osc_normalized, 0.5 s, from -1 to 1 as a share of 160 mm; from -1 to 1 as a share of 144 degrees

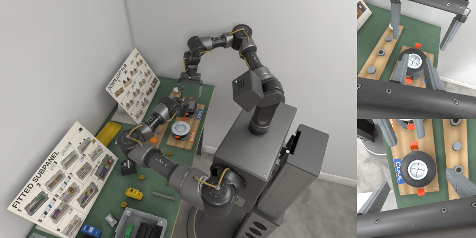R 499 -295 143, -12 29 -95, 94 35 -1, 110. L 474 -220 163, 31 -78 -54, -93 -37 0, 30. Base. Camera 5 557 1024, 37 -55 -75, -84 -54 -2

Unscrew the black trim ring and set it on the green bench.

[-0.011, 0.029, -0.153, 0.002, -0.002, 0.000, -1.00, 0.001, -0.003, -0.007, 0.000, 0.000, 0.000, 0.46, 0.000, 0.000, 0.000]
